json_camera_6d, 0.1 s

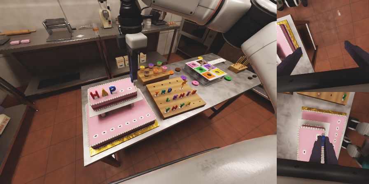R -20 -71 403, 1 68 74, 39 68 -63, 8. L -481 65 262, -1 67 74, -97 19 -18, 128. Base. Head -15 48. Camera 558, 0 -67 -74
{"right": {"position": [-0.020, -0.071, 0.403], "rotation": [0.922, -0.290, 0.255, 0.386, 0.678, -0.625], "gripper": 0.008}, "left": {"position": [-0.481, 0.065, 0.262], "rotation": [0.259, 0.716, -0.648, -0.966, 0.187, -0.178], "gripper": 0.128}, "base": [0.000, 0.000, 0.000], "head": [-0.261, 0.837]}

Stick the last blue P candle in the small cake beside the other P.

{"right": {"position": [-0.065, -0.068, 0.397], "rotation": [0.923, -0.287, 0.258, 0.386, 0.682, -0.621], "gripper": 0.007}, "left": {"position": [-0.481, 0.065, 0.261], "rotation": [0.259, 0.717, -0.648, -0.966, 0.188, -0.177], "gripper": 0.128}, "base": [0.000, 0.000, 0.000], "head": [-0.263, 0.837]}
